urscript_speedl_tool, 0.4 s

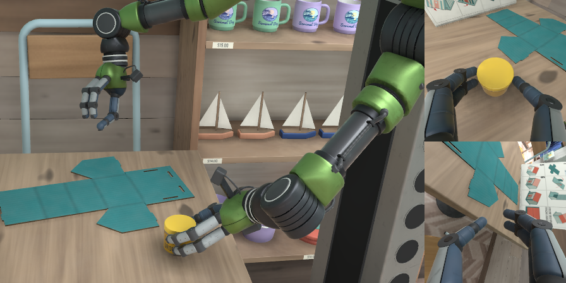R -221 554 1256, -20 55 -81, -44 -79 -43, 28, tips 0 -23 145, 12 22 146, -12 22 146. L -1 596 882, -80 58 18, 27 7 96, 59, tips 0 38 146, 12 -38 146, -12 -38 146. Base. Camera 1384, 3 43 90, 100 -8 0

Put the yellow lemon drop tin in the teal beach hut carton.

speedl(in_tool([0.006, 0.017, 0.045, 0.27, 0.67, -0.95]), a=5) # right
rq_move(198) # right
set_thumb([0.000, 0.000, 0.000]) # right
set_index([0.000, 0.000, 0.000]) # right
set_middle([0.000, 0.000, 0.000]) # right
speedl(in_tool([0.000, 0.000, 0.000, 0.00, 0.00, 0.00]), a=5) # left
rq_move(163) # left
set_thumb([0.000, -0.011, 0.000]) # left
set_index([0.000, 0.008, 0.000]) # left
set_middle([0.000, 0.014, 0.000]) # left
set_base([0.000, 0.000, 0.000])
